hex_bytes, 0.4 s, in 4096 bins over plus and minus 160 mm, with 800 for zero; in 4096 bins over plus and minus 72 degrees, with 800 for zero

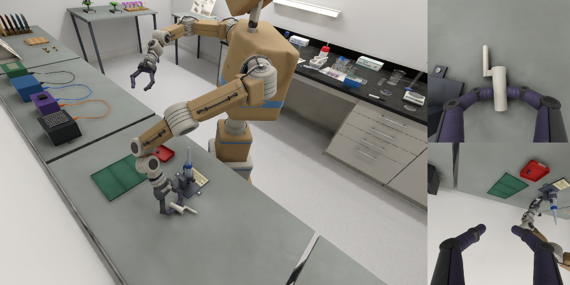R -311 529 927, -19 50 -84, 98 0 -22, 46, tips 0 -32 146, 0 31 146. L -77 805 447, 47 84 -26, -49 0 -87, 14, tips 0 18 129, 0 -13 130. Base. Camera 808, 6 68 73, 100 -9 0

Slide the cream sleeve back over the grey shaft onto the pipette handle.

800800800800800800A308008008008008008008F47F867980B7F37F8FFF800800800800800800800800800
